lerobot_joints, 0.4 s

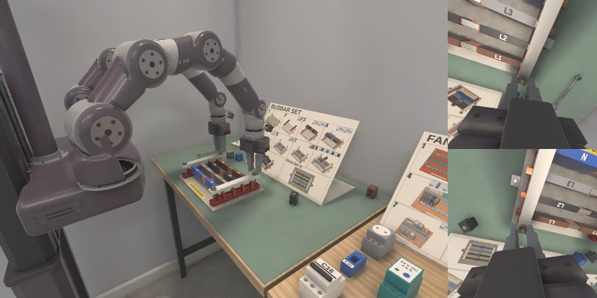R joints -10 45 26 69 0 40 165, 533 -102 953, 1 1 -100, -42 91 0, 21. L joints -6 46 24 71 0 39 -166, 536 143 953, 0 0 -100, -15 99 0, 22. Torso joints 808. Base. Camera 33 -725 1361, 48 79 -38, 84 -53 -6
{"right_j1.pos": -10.3, "right_j2.pos": 45.2, "right_j3.pos": 25.9, "right_j4.pos": 68.6, "right_j5.pos": 0.3, "right_j6.pos": 39.7, "right_j7.pos": 165.3, "right_grip.pos": 22, "left_j1.pos": -5.5, "left_j2.pos": 45.8, "left_j3.pos": 23.8, "left_j4.pos": 70.6, "left_j5.pos": 0.2, "left_j6.pos": 39.3, "left_j7.pos": -166.2, "left_grip.pos": 24, "t1.pos": 808.2, "forward.pos": 0.0, "left.pos": 0.0, "turn_left.pos": 0.0}

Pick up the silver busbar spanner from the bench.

{"right_j1.pos": -3.1, "right_j2.pos": 35.4, "right_j3.pos": 29.2, "right_j4.pos": 77.7, "right_j5.pos": 0.7, "right_j6.pos": 37.2, "right_j7.pos": 144.3, "right_grip.pos": 22, "left_j1.pos": -2.6, "left_j2.pos": 42.4, "left_j3.pos": 23.6, "left_j4.pos": 72.7, "left_j5.pos": 0.2, "left_j6.pos": 41.0, "left_j7.pos": -141.5, "left_grip.pos": 27, "t1.pos": 808.1, "forward.pos": 0.2, "left.pos": 0.1, "turn_left.pos": 0.0}
